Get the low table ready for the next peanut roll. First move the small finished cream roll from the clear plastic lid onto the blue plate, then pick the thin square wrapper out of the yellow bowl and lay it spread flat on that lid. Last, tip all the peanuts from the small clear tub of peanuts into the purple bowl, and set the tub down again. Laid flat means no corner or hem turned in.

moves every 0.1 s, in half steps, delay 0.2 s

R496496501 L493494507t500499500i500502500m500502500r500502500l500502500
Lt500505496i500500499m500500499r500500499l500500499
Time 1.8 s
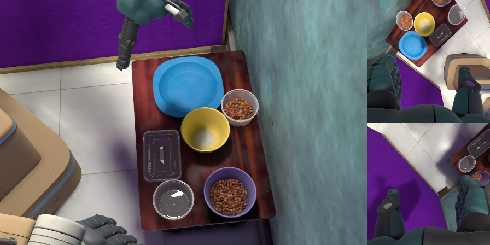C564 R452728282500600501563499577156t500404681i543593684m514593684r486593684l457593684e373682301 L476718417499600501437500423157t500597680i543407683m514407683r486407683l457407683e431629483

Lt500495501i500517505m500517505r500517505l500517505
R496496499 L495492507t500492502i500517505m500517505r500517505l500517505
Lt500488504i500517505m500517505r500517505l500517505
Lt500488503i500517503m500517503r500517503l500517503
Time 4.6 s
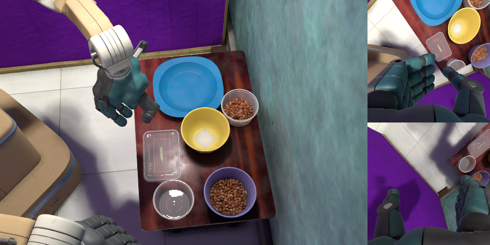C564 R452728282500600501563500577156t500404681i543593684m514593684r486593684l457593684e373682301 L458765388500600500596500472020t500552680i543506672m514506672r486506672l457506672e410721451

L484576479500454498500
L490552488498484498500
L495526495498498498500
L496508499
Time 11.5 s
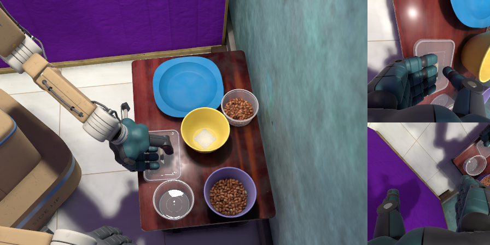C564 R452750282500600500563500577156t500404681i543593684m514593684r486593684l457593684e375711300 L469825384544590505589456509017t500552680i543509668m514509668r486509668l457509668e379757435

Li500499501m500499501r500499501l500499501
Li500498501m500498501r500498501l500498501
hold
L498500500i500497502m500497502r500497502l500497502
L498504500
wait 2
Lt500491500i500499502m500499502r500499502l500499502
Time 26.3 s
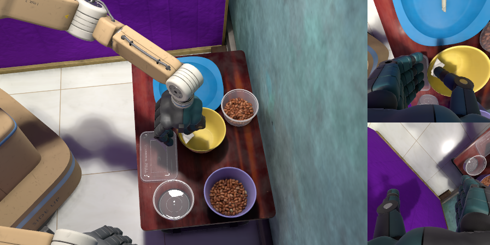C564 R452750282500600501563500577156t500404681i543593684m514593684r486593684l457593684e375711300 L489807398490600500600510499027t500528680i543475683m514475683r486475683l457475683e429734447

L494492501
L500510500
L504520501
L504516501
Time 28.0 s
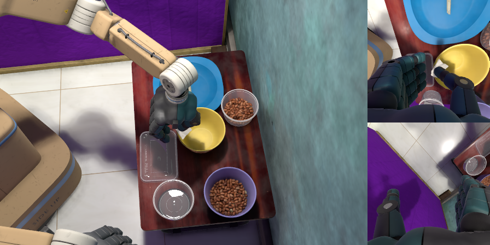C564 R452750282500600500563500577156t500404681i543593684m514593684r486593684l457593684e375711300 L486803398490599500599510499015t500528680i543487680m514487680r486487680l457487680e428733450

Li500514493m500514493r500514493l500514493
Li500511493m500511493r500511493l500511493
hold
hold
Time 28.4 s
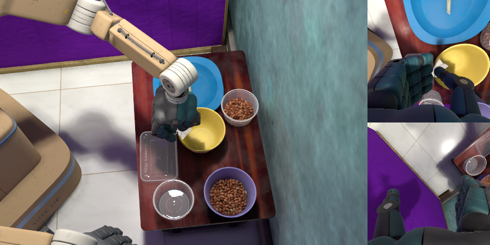C564 R452750282500600500563500577156t500404681i543593684m514593684r486593684l457593684e375711300 L486803398490599500599510499000t500528680i543503672m514503672r486503672l457503672e428733450

hold
L498492500
L498488500
L494472501
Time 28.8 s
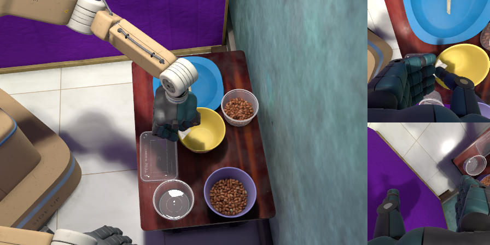C564 R452750282500600500563500577156t500404681i543593684m514593684r486593684l457593684e375711300 L486802398490599500599510499000t500529680i543506670m514506670r486506670l457506670e428733450

L488456500
L483452493
L475462483500498498500
L465480469501494494500
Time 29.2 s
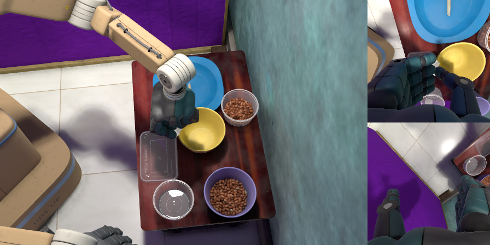C564 R452750282500600500563500577156t500404681i543593684m514593684r486593684l457593684e375711300 L484795397490600500600510499000t500529680i543506670m514506670r486506670l457506670e429731453

L456498453500490492500
L452510444500488490500
L453518446500490490500
L461532460500494492500
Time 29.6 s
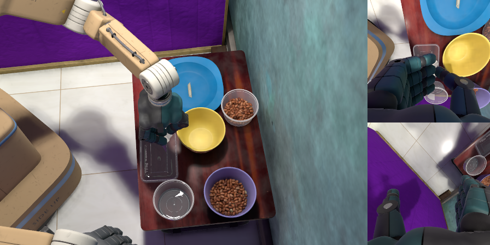C564 R452750282500600500563500577156t500404681i543593684m514593684r486593684l457593684e375711300 L475794388497600500600503505000t500529680i543506670m514506670r486506670l457506670e423738449

L472546476501496496500
L482556488
L491558496
L494536499
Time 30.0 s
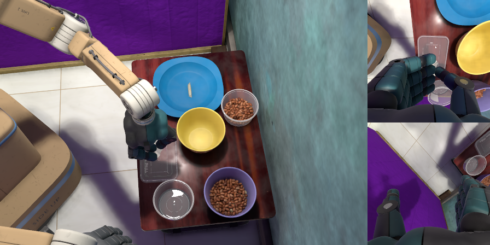C564 R452750282500600500563500577156t500404681i543593684m514593684r486593684l457593684e375711300 L469804382500600500600500509000t500529680i543506670m514506670r486506670l457506670e413746441

hold
hold
L500494502
hold
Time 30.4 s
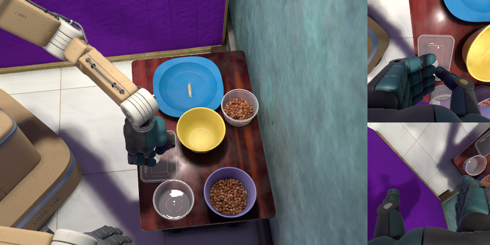C564 R452750282500600500563500577156t500404681i543593684m514593684r486593684l457593684e375711300 L468810382500600500600500509000t500529680i543506670m514506670r486506670l457506670e410748440

hold
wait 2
L498514500
L496530499
L490530500
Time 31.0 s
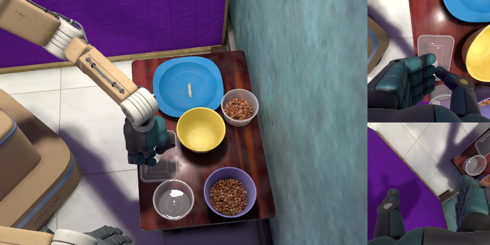C564 R452750282500600500563500577156t500404681i543593684m514593684r486593684l457593684e375711300 L469810382500600500600500509000t500529680i543506670m514506670r486506670l457506670e410748440

L486520499
L484516499
L486514499
L490506500
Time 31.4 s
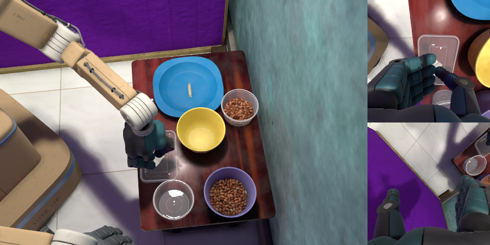C564 R452750282500600500563500577156t500404681i543593684m514593684r486593684l457593684e375711300 L466817382500600500600500509000t500529680i543506670m514506670r486506670l457506670e406750438

L496498499
hold
hold
Lt500498500i500475512m500475512r500475512l500475512
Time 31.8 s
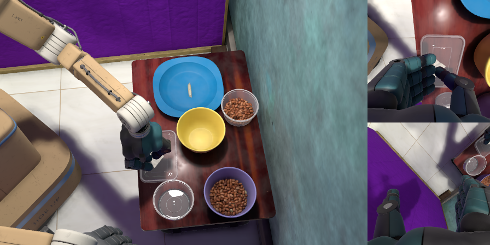C564 R452750282500600500563500577156t500404681i543593684m514593684r486593684l457593684e375711300 L465818381500600500600500509000t500529680i543506670m514506670r486506670l457506670e405751438

hold
Li500475510m500475510r500475510l500475510
hold
hold
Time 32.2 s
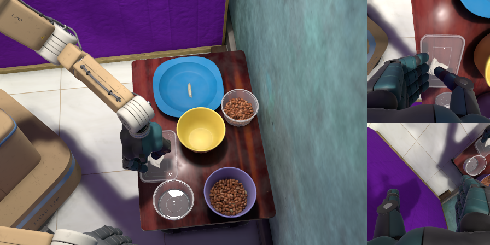C564 R452750282500600500563500577156t500404681i543593684m514593684r486593684l457593684e375711300 L465818381500600500600500509018t500527680i543483682m514483682r486483682l457483682e405751438

L498494500
L498490500
L500484502
L500478502
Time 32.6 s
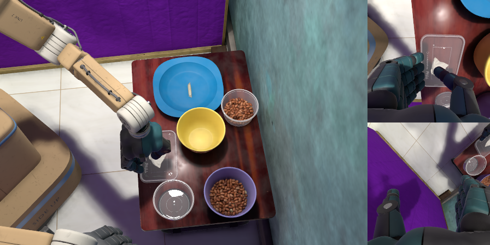C564 R452750282500600500563500577156t500404681i543593684m514593684r486593684l457593684e375711300 L465818381500600500600500509024t500527680i543477683m514477683r486477683l457477683e405751438

L498474500
L498472500
L498476500
L500480500
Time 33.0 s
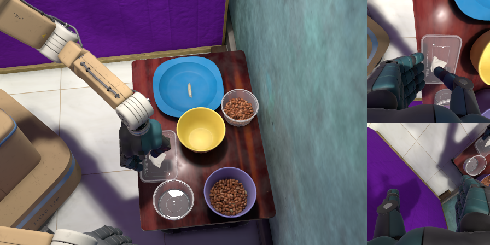C564 R452750282500600500563500577156t500404681i543593684m514593684r486593684l457593684e375711300 L465813381500600500600500509024t500527680i543477683m514477683r486477683l457477683e406750439

hold
hold
hold
Li500515494m500515494r500515494l500515494
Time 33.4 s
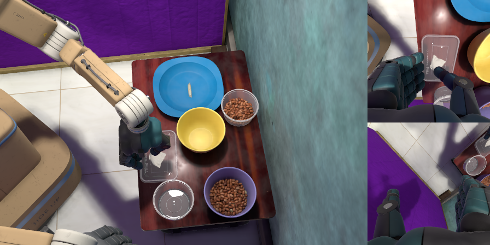C564 R452750282500600500563500577156t500404681i543593684m514593684r486593684l457593684e375711300 L465811382500600500600500509024t500527680i543477683m514477683r486477683l457477683e407749440

hold
Li500515494m500515494r500515494l500515494
Li500513495m500513495r500513495l500513495
Li500512495m500512495r500512495l500512495
Li500510496m500510496r500510496l500510496
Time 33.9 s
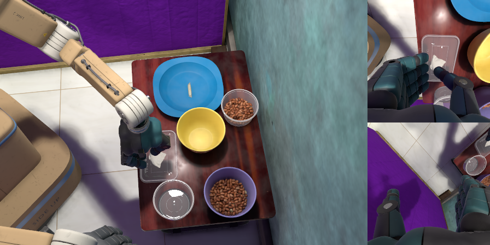C564 R452750282500600500563500577156t500404681i543593684m514593684r486593684l457593684e375711300 L465811381500600500600500509009t500527680i543492677m514492677r486492677l457492677e407749440

hold
hold
hold
L512502502499500506500
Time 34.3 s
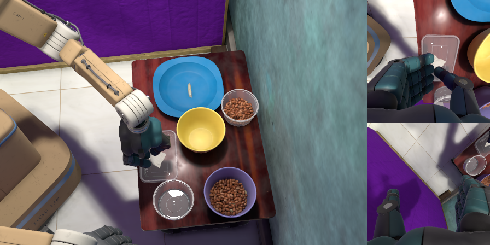C564 R452750282500600500563500577156t500404681i543593684m514593684r486593684l457593684e375711300 L465811381500600500600500509000t500527680i543504673m514504673r486504673l457504673e407749440

L524510504499500514500
L529512508499500516500
L529510508499500516500
L521510506498500512500
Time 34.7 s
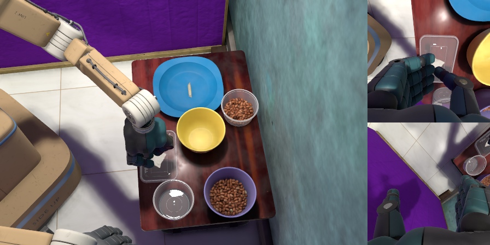C564 R452750282500600500563500577156t500404681i543593684m514593684r486593684l457593684e375711300 L468813382493600500599507509000t500527680i543504672m514504672r486504672l457504672e414746438

L513512505499500508500
L502514502
L496512501
L492510500
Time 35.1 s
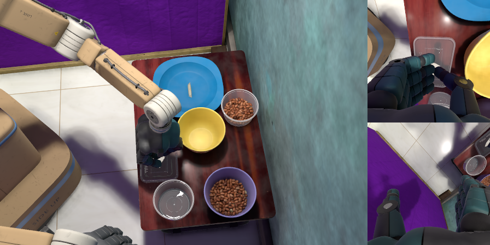C564 R452750282500600500563500577156t500404681i543593684m514593684r486593684l457593684e375711300 L473817383484599499598516509000t500527680i543504672m514504672r486504672l457504672e419744436

L492508499
hold
L498498502
hold
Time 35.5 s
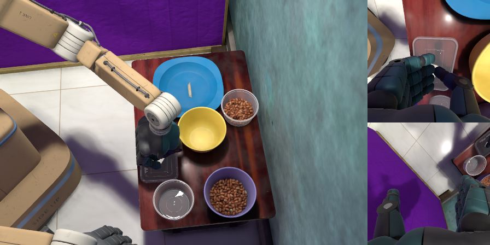C564 R452750282500600501563500577156t500404681i543593684m514593684r486593684l457593684e375711300 L472819383485599499598515509000t500526680i543504672m514504672r486504672l457504672e418745436

hold
Li500485507m500485507r500485507l500485507
hold
Li500485507m500485507r500485507l500485507
Li500485505m500485505r500485505l500485505
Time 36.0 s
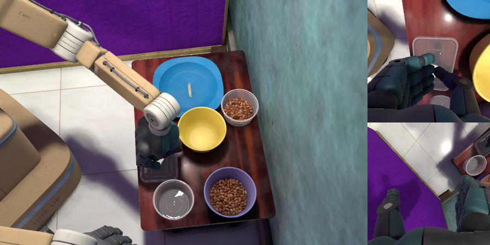C564 R452750282500600500563500577156t500404681i543593684m514593684r486593684l457593684e375711300 L472819383485599499598515509003t500526680i543497676m514497676r486497676l457497676e418745436

Li500486504m500486504r500486504l500486504
Li500487503m500487503r500487503l500487503
Li500491502m500491502r500491502l500491502
hold
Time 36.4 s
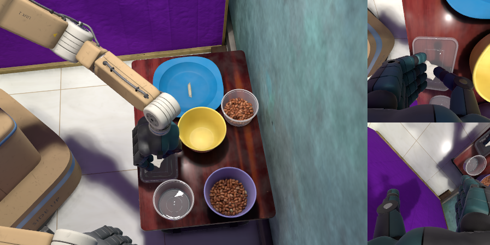C564 R452750282500600500563500577156t500404681i543593684m514593684r486593684l457593684e375711300 L472819383485599499598515509021t500526680i543480682m514480682r486480682l457480682e418745436

hold
hold
L496502501502500490500
L494506501502500480500
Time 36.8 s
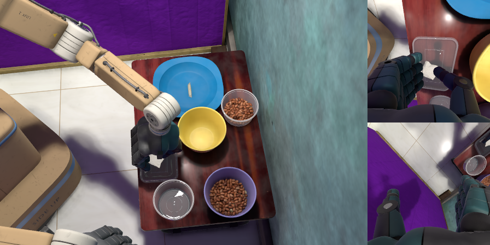C564 R452750282500600500563500577156t500404681i543593684m514593684r486593684l457593684e375711300 L472819383485599499598515509028t500526680i543473684m514473684r486473684l457473684e418745436

L494504501501500482500
L496504501500500488500
L498504502501500492500
L496504501501498494500
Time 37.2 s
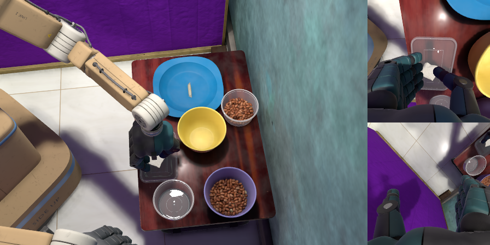C564 R452750282500600501563500577156t500404681i543593684m514593684r486593684l457593684e375711300 L471820383498600500600502508027t500526680i543473684m514473684r486473684l457473684e411748438

hold
L498504502
Li500498499m500498499r500498499l500498499
L498504502500500500500
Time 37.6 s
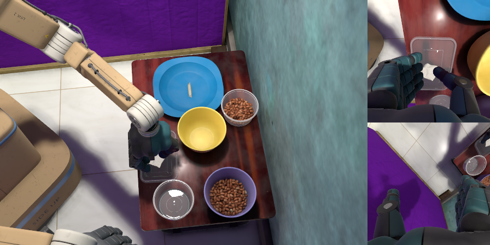C564 R452750282500600500563500577156t500404681i543593684m514593684r486593684l457593684e375711300 L471821383500600500600500509027t500525680i543473684m514473684r486473684l457473684e409749438

L498502502i500497499m500497499r500497499l500497499
L498492502i500499500m500499500r500499500l500499500
L498478502i500501501m500501501r500501501l500501501
L498458500
L496446499
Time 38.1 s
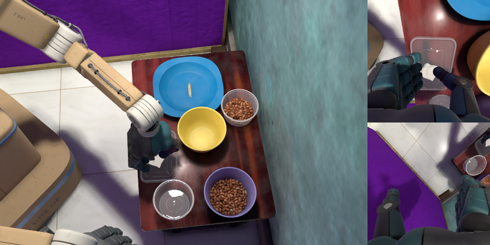C564 R452750282500600501563500577156t500404681i543593684m514593684r486593684l457593684e375711300 L471820383500600500600500509029t500526680i543471683m514471683r486471683l457471683e410749439

L498462502
hold
L498496500
hold
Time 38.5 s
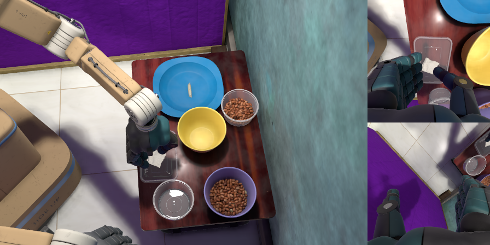C564 R452750282500600500563500577156t500404681i543593684m514593684r486593684l457593684e375711300 L471812383501600500600499509028t500526680i543472684m514472684r486472684l457472684e411747441

hold
hold
L496482499t500508500i500497500m500497500r500497500l500497500
L494466501t500514500i500491500m500491500r500491500l500491500
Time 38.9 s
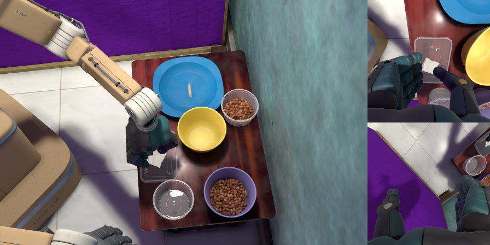C564 R452750282500600500563500577156t500404681i543593684m514593684r486593684l457593684e375711300 L471812383500600500600500509028t500526680i543472684m514472684r486472684l457472684e411747440

L492456500t500518500i500486500m500486500r500486500l500486500
L492454500t500516500i500487500m500487500r500487500l500487500
L494460501
L494470499
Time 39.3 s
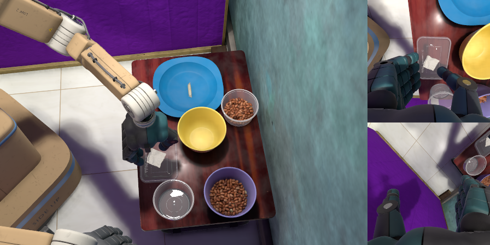C564 R452750282500600500563500577156t500404681i543593684m514593684r486593684l457593684e375711300 L469804383501600500600499509055t500541681i543460684m514460684r486460684l457460684e413746443

L496482501t500504500
hold
hold
hold
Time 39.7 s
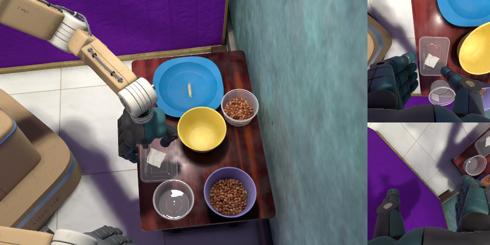C564 R452750282500600500563500577156t500404681i543593684m514593684r486593684l457593684e375711300 L469800383500600500600500509064t500546680i543456684m514456684r486456684l457456684e414745444

L502508498t500497500i500503500m500503500r500503500l500503500
L505520497t500491500i500509500m500509500r500509500l500509500
L505524497t500488500i500512500m500512500r500512500l500512500
L504522499t500488500i500513500m500513500r500513500l500513500
L502524498t500488500i500513500m500513500r500513500l500513500
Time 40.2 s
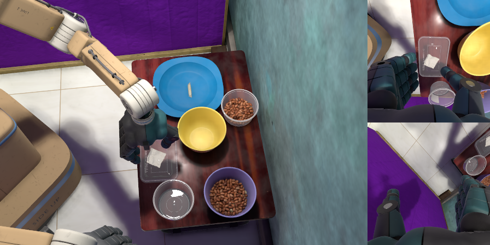C564 R452750282500600500563500577156t500404681i543593684m514593684r486593684l457593684e375711300 L469804383500600500600500509056t500543681i543461684m514461684r486461684l457461684e413746442

L504524499500500498500t500487500i500513500m500513500r500513500l500513500
L504522499t500487500i500511500m500511500r500511500l500511500
L502520498t500489500i500506500m500506500r500506500l500506500
L502520500t500494500i500504500m500504500r500504500l500504500
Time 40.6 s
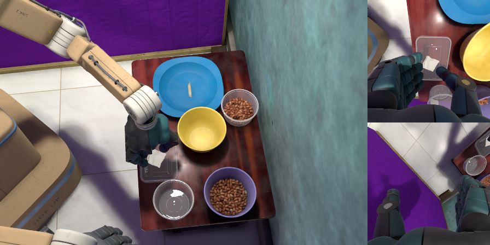C564 R452750282500600500563500577156t500404681i543593684m514593684r486593684l457593684e375711300 L471810382500600500600499509027t500530681i543477684m514477684r486477684l457477684e412747440

L502516500t500499500
L502514500t500496498i500503499m500503499r500503499l500503499
L502514500t500497500i500501500m500501500r500501500l500501500
L502514500t500498500
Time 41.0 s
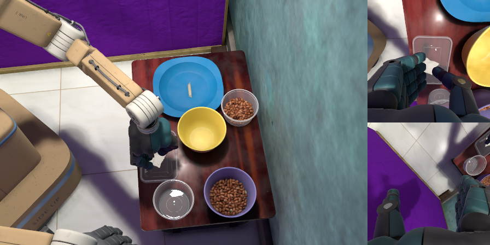C564 R452750282500600500563500577156t500404681i543593684m514593684r486593684l457593684e375711300 L471815382500600500600499509015t500523681i543483684m514483684r486483684l457483684e411748438

L502512500i500499500m500499500r500499500l500499500
L500506500
hold
hold
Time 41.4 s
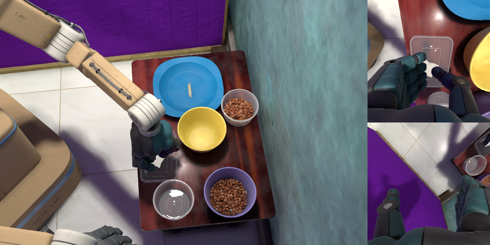C564 R452750282500600500563500577156t500404681i543593684m514593684r486593684l457593684e375711300 L472819383501600500600499509012t500521680i543483684m514483684r486483684l457483684e411748437

L498502502
L498506502
L498508500
L498506500
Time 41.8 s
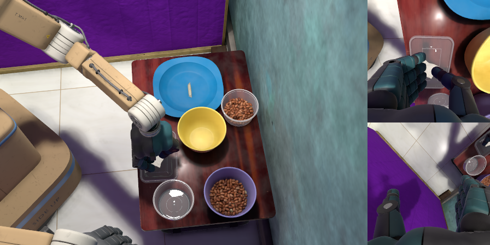C564 R452750282500600500563500577156t500404681i543593684m514593684r486593684l457593684e375711300 L472820383501600500600499509013t500521680i543483684m514483684r486483684l457483684e410749437

hold
hold
Li500492500m500492500r500492500l500492500
hold
Li500491500m500491500r500491500l500491500
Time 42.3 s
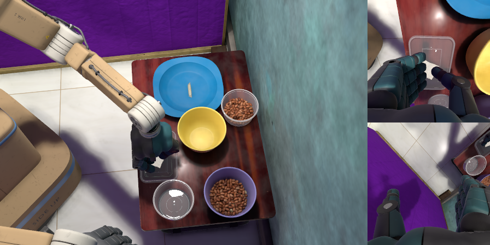C564 R452750282500600500563500577156t500404681i543593684m514593684r486593684l457593684e375711300 L472820382501600500600499509013t500521680i543482683m514482683r486482683l457482683e410749437

Li500490500m500490500r500490500l500490500
L498500502500500500500i500490500m500490500r500490500l500490500
Li500489500m500489500r500489500l500489500
Li500488500m500488500r500488500l500488500
